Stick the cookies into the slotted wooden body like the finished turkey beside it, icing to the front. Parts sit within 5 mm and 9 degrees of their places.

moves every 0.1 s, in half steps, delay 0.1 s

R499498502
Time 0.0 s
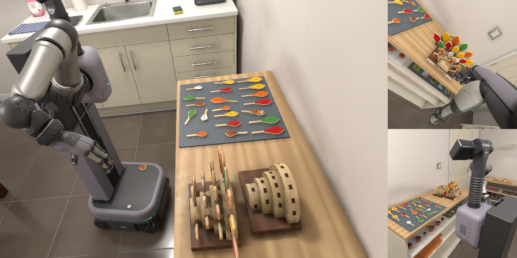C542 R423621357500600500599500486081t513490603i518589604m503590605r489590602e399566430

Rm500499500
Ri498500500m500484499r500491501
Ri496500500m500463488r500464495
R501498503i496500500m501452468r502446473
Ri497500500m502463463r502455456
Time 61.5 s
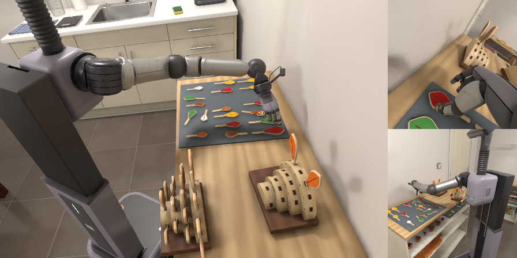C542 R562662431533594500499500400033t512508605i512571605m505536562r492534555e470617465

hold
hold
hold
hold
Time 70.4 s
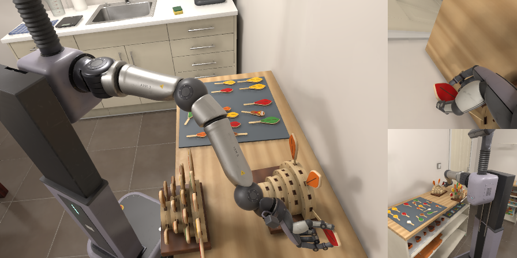C542 R562656318597488480505594465026t513513604i513565606m505537556r492535550e488599392

R498502513500502500500
hold
hold
hold
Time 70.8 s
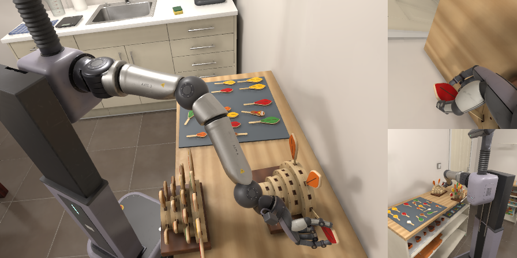C542 R562657319597488480505594465026t513513604i513565606m505537556r492535550e489599393

R496502513
R495506524502500501500
R495508533
R495508533
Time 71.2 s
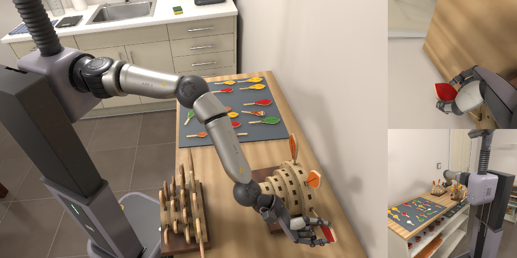C542 R562658322597488480504594466026t513513604i513565606m505537556r492535550e490599395

R495506527
R495504518t500504500i500495500
R497502510t500501500i500498500
Rt500499500i500501500
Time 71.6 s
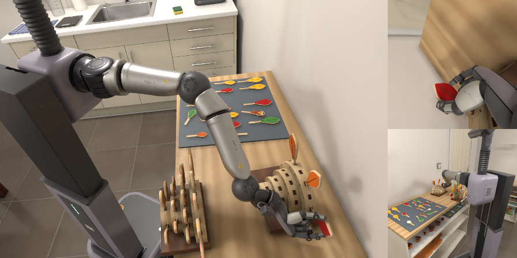C542 R561659325597488479504594466026t513513605i512566606m505537556r492535550e490598398

R498500504t500498500i500502500
Rt500498500i500502500
hold
Rt500498500i500503500
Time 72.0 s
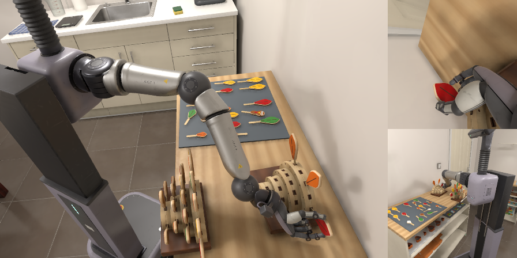C542 R561659325597488479504594466030t513510605i512568606m505537556r492535550e490598398

Rm500500502r500500502
Rm500499504r500499504
R499496497m500500505r500499504
R496494494i500500499m500500504r500499503
R488492487m500500503r500500502
